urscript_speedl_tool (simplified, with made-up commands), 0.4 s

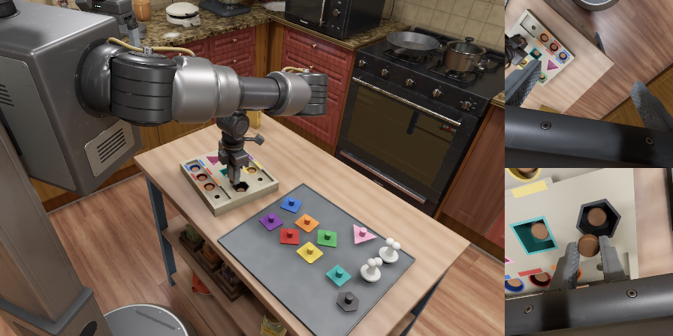R -42 758 868, 0 100 0, 52 0 -85, 26. L -326 341 859, 0 100 0, -92 0 38, 110. Base. Camera 832, 2 64 77, 100 -2 0

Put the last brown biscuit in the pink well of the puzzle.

right: speedl(in_tool([0.010, -0.235, 0.002, 0.00, 0.00, 0.00]), a=5)
right: rq_move(200)
left: speedl(in_tool([0.000, 0.000, 0.000, 0.00, 0.00, 0.00]), a=5)
left: rq_move(0)
set_base([0.000, 0.000, 0.000])
